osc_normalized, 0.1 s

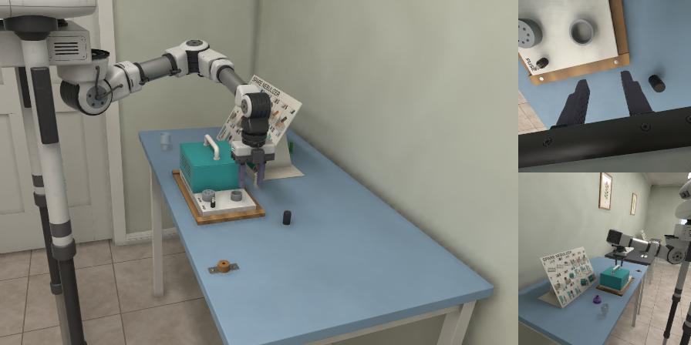R 598 -289 946, 0 1 -100, 98 -18 0, 42. Base. Camera -15 -1252 1490, 50 76 -41, 85 -53 7

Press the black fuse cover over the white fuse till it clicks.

[0.095, -0.104, -0.038, 0.000, 0.000, 0.000, 0.24, 0.000, 0.000, 0.000]
